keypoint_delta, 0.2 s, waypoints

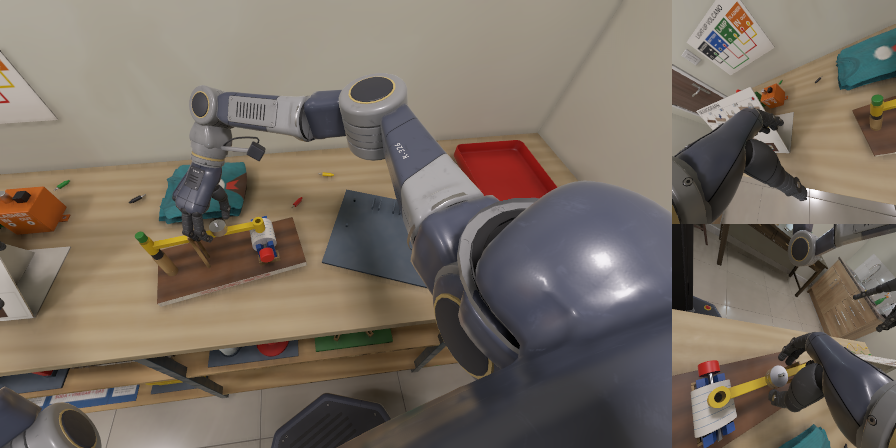R -257 514 381, -1 100 -1, -46 -1 -89, 48, tips 15 15 125, 24 78 125, 7 78 125, -10 40 64, -21 39 58. L -525 415 214, 0 100 0, 57 0 -82, 96, tips 15 12 123, 21 -106 124, 4 -106 125, -13 -107 122, -28 -104 102. Base. Camera 673, 0 80 60, 100 0 0

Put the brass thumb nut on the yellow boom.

R500498500502501504498501496t500500500i500500500m500500500r500501501l500500500 B500500500
